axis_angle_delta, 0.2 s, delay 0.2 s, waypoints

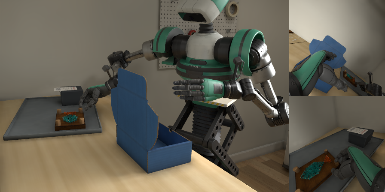R 500 -330 58, 69 -3 -72, -1 -100 3, 12, tips 15 27 124, 18 65 124, 6 44 74, -10 40 66, -21 39 59. L 403 126 212, 20 -97 -15, -96 -16 -23, 96, tips 15 12 123, 21 -106 124, 4 -106 125, -13 -107 122, -28 -104 102. Base. Camera 1221 654 430, -73 -63 -26, -66 75 1

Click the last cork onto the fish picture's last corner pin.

right position: 0.3 0.0 1.7; rotation: 0.53 0.83 0.16 2.3; gripper: 2.8; thumb: 0.0 -0.9 0.0; index: -0.8 1.8 0.1; middle: 0.0 0.0 0.0; ring: 0.0 0.0 0.0; little: 0.1 0.0 0.0
left position: 0.3 -0.2 0.0; rotation: 0.44 0.89 -0.06 0.2
base: 0.0 0.1 0.0
